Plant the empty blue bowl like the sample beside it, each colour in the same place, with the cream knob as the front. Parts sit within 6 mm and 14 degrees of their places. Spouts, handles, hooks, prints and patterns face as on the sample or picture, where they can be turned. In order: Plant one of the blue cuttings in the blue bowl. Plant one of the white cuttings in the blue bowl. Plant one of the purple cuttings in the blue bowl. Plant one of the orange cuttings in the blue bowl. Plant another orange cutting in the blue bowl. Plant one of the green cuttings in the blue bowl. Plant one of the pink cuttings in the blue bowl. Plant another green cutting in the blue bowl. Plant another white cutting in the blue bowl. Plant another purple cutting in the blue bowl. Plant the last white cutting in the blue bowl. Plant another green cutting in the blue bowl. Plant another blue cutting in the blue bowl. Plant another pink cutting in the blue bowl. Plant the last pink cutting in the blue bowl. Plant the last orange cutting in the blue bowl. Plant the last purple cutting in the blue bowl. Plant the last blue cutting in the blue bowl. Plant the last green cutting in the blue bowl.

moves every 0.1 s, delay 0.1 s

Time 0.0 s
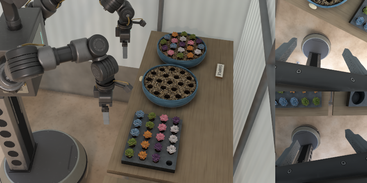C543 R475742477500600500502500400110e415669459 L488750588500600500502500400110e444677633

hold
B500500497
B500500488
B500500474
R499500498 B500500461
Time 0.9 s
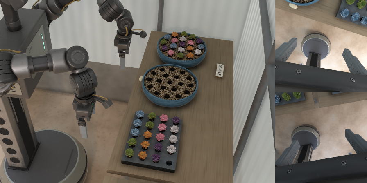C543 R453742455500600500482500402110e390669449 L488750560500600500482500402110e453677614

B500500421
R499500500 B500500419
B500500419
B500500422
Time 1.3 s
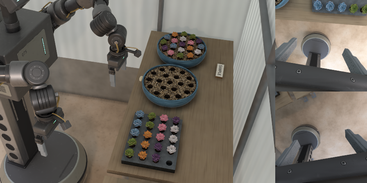C543 R417742433500600500457500410110e359669444 L479750526500600500457500409110e459677589

B500500427
B500500434
B500500442
L501500501 B500500452
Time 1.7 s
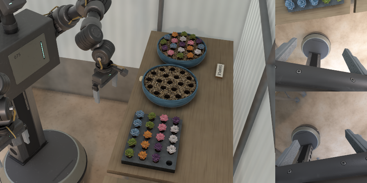C543 R392742424500600500443500418110e333669445 L468750506500600500443500418110e459677568

R501500501 B500500464
R502499501 L502500502 B500500477
B501500490
R503499502 B507500498
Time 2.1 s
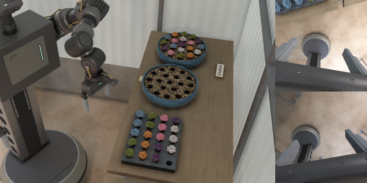C543 R381742422500600500437500423110e323669447 L462750497500600500437500422110e458677560

B520500501
B536500501
R504503496 L504503497 B550500500
B558500500
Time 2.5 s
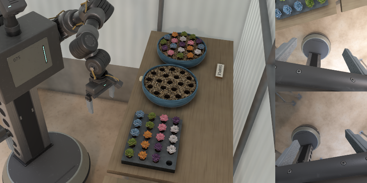C543 R393742412500600500437500422110e334669439 L475750488500600500437500422110e469677552

B559500500
B554500500
B546500500
B533500500
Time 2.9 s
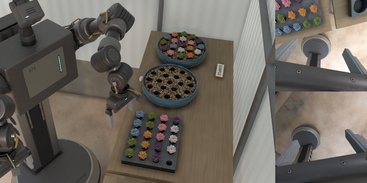C543 R411742398500600500437500422110e351669424 L493750474500600500437500422110e486677538

B517500500
hold
hold
hold
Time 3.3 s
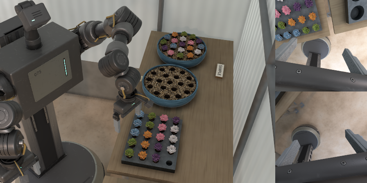C543 R412742397500600500437500422110e355669422 L494750472500600500437500422110e490677536

hold
hold
hold
hold
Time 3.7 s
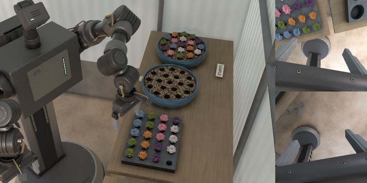C543 R413743396500600500437500422110e355669422 L494750472500600500437500422110e490677536

hold
hold
R500496500e500496500 L500496500e500496500
R501490499e500489500 L501490499e500489500
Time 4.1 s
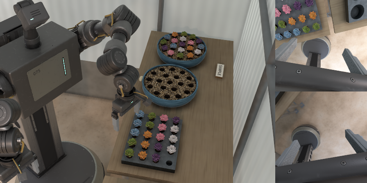C543 R412742397500600500437500422110e355669422 L494750473500600500437500422110e489677536

R500481500e500481500 L500481500e500481500
R500474501e500476501 L500475501e499476500
R499469501e501473503 L499469501e497473500
R500471501e501474502 L500471501e498474500
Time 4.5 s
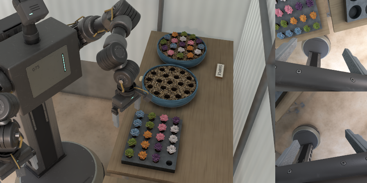C543 R412731397500600500437500422110e355661422 L494739473500600500437500422110e489669536

R500475500e500475501 L500474500e499475500
R500477500e500477499 L500478500e501477500
R500477499e500476500 L500477500e500476500
R500476500e500477500 L500477500e500477500
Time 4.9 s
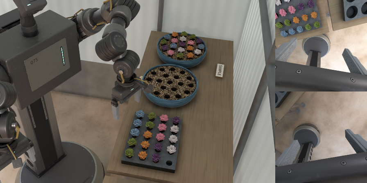C543 R412723397500600500437500422110e355651422 L494730473500600500437500422110e489660536

R500476501e500477500 L500476500e500477500
R500476501e500477500 L500477500e500477500
R500477500e500476500 L500476500e500477500
R500478500e500477500 L500477501e501477500
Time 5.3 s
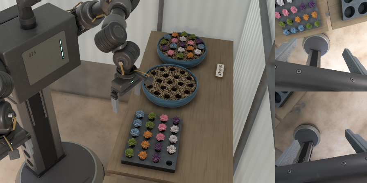C543 R412714397500600500437500422110e355642423 L494721473500600500437500422110e489651536

R500476500e500476500 L500476500e500477500
R500477500e500477499 L500477501e501477500
R500480500e499478498 L500480500e502478500
R500487500e499484497 L500487500e504483500
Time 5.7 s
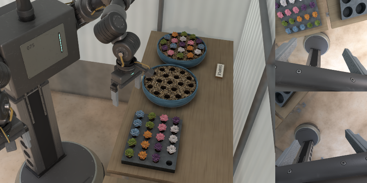C543 R412705397500600500437500422110e355634422 L494713473500600500437500422110e489642536

hold
hold
hold
hold
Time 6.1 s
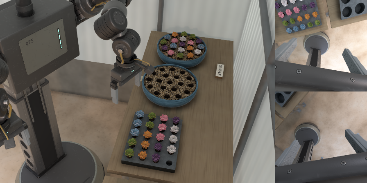C543 R412705396500600500437500422110e355632422 L494713472500600500437500422110e490640536

L500499501
L500499501500500500460
L501500506500501500460
L503501513500502500460e506492515
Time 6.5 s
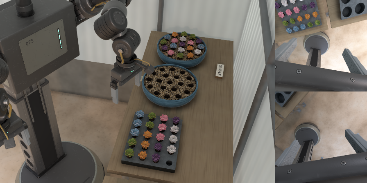C543 R412705396500600500437500422110e355632422 L494713474500600500436500423097e490640536

L506505528500503500460e517491528
L508511542500503500462e528494539
L510519551500503500500e537502545
L511526553500504500500e537508545
